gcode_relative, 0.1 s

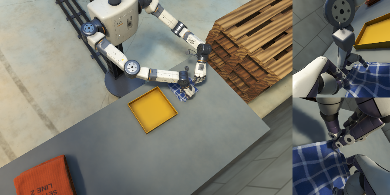R 680 71 831, -20 -12 -97, 84 49 -24, 40, tips 15 19 125, 24 74 125, 6 74 125, -10 41 66, -22 39 59. L 674 152 910, 13 -16 -98, -62 76 -21, 0, tips 12 -46 123, 22 -47 124, 5 -52 128, -12 -47 122, -27 -49 110. Base. Camera 878 -531 2006, -28 29 -91, 68 73 2

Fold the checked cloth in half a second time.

T1 G91 G1 X-0.7 Y-2.6 Z1.8 A0.1 B-0.3 C-1.3 S40.2
T2 G91 G1 X0.0 Y0.0 Z0.0 A0.0 B0.0 C0.0 S0.1
